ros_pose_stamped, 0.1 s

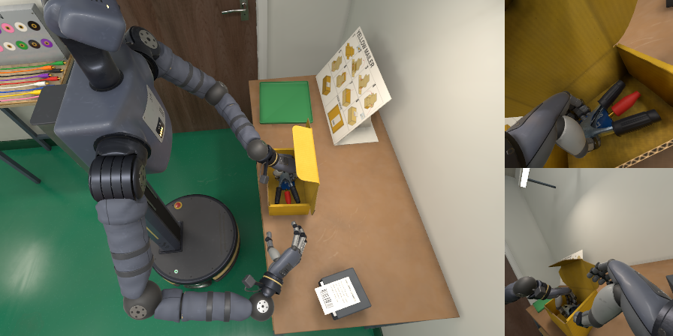R 446 -285 1020, 0 96 -27, 91 11 39, 70, tips 15 4 124, 21 90 125, 4 89 125, -13 90 121, -27 92 108. L 510 -28 877, 3 3 -100, -100 9 -2, 34, tips 14 -17 124, 20 -66 125, 4 -64 126, -13 -62 122, -27 -61 109. Base. Camera 360 -575 1901, 2 51 -86, 99 -10 -4
right_pose: {position: {x: 0.4460, y: -0.2850, z: 1.0202}, orientation: {x: -0.433, y: -0.670, z: -0.506, w: 0.328}}
right_gripper: {position: 0.0700}
right_thumb: {thumb_x: 0.0154, thumb_y: 0.0043, thumb_z: 0.1244}
right_index: {index_x: 0.0209, index_y: 0.0895, index_z: 0.1252}
right_middle: {middle_x: 0.0038, middle_y: 0.0891, middle_z: 0.1251}
right_ring: {ring_x: -0.0126, ring_y: 0.0897, ring_z: 0.1215}
right_little: {little_x: -0.0274, little_y: 0.0916, little_z: 0.1084}
left_pose: {position: {x: 0.5096, y: -0.0280, z: 0.8771}, orientation: {x: -0.675, y: 0.737, z: 0.003, w: 0.021}}
left_gripper: {position: 0.0338}
left_thumb: {thumb_x: 0.0140, thumb_y: -0.0166, thumb_z: 0.1243}
left_index: {index_x: 0.0202, index_y: -0.0664, index_z: 0.1254}
left_middle: {middle_x: 0.0037, middle_y: -0.0643, middle_z: 0.1256}
left_ring: {ring_x: -0.0129, ring_y: -0.0621, ring_z: 0.1222}
left_little: {little_x: -0.0274, little_y: -0.0609, little_z: 0.1091}
base: {forward: 0.0000, left: 0.0000, turn_left: 0.000}

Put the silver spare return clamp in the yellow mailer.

right_pose: {position: {x: 0.4459, y: -0.2848, z: 1.0204}, orientation: {x: -0.433, y: -0.670, z: -0.506, w: 0.328}}
right_gripper: {position: 0.0702}
right_thumb: {thumb_x: 0.0152, thumb_y: 0.0049, thumb_z: 0.1244}
right_index: {index_x: 0.0210, index_y: 0.0887, index_z: 0.1258}
right_middle: {middle_x: 0.0038, middle_y: 0.0884, middle_z: 0.1251}
right_ring: {ring_x: -0.0126, ring_y: 0.0896, ring_z: 0.1215}
right_little: {little_x: -0.0278, little_y: 0.0922, little_z: 0.1081}
left_pose: {position: {x: 0.5095, y: -0.0279, z: 0.8772}, orientation: {x: -0.676, y: 0.737, z: 0.003, w: 0.021}}
left_gripper: {position: 0.0192}
left_thumb: {thumb_x: 0.0140, thumb_y: -0.0366, thumb_z: 0.1203}
left_index: {index_x: 0.0202, index_y: -0.0554, index_z: 0.1224}
left_middle: {middle_x: 0.0047, middle_y: -0.0583, middle_z: 0.1236}
left_ring: {ring_x: -0.0130, ring_y: -0.0591, ring_z: 0.1212}
